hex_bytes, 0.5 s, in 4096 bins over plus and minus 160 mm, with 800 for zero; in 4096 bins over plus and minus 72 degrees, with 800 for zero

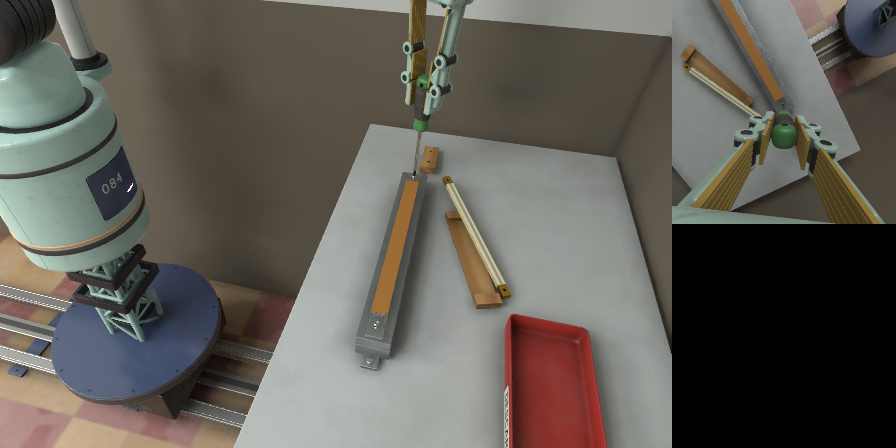R 149 379 730, 0 100 -1, -61 1 79, 32. Camera 600, 0 68 73, 100 1 0

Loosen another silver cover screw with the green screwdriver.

8218097FF7FE804354FFC
